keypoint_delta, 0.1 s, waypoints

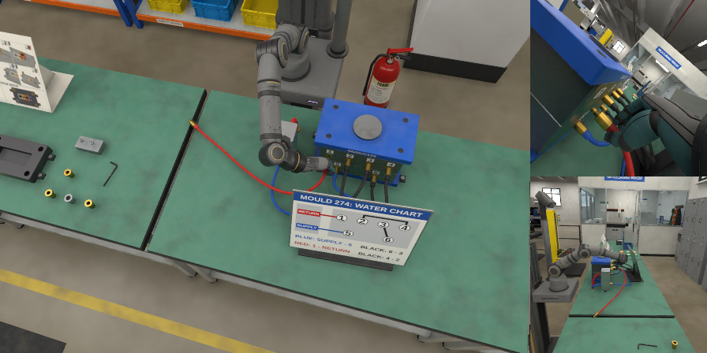R 120 1140 522, 35 93 5, 93 -34 -13, 8, tips 14 27 104, 16 49 105, 3 46 104. Base. Camera 1268, -6 91 41, 100 7 0

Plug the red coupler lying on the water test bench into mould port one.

R503500511508497499493503501t502524490i500485493m501493496 B500499500
